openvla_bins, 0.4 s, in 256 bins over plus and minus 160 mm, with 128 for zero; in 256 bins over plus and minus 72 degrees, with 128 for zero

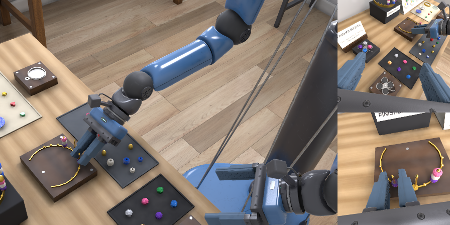R -216 108 992, -63 77 -3, -71 -56 42, 19. L 93 156 757, -88 12 46, 27 -68 69, 94. Base. Camera 861, 12 -69 -72

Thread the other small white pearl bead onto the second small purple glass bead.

152 117 135 129 122 122 62 128 128 128 128 128 128 255 128 128 128
